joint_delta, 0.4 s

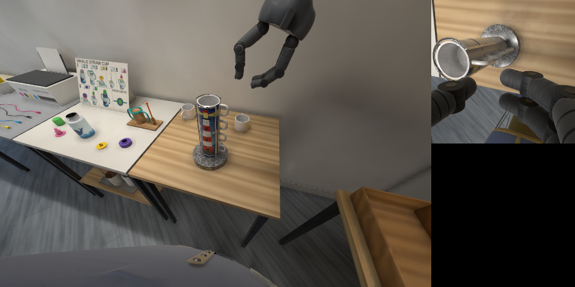R joints 131 28 -90 117 -68 40 -81, 551 70 1169, -3 31 -95, 7 -95 -31, 26, tips 0 -43 177, 15 6 175, -15 6 175. Torso joints 514. Camera 130 24 1331, 65 25 -72, 35 -94 0

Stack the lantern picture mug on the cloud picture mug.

R507514496500486513481499t500500500i500500500m500501500
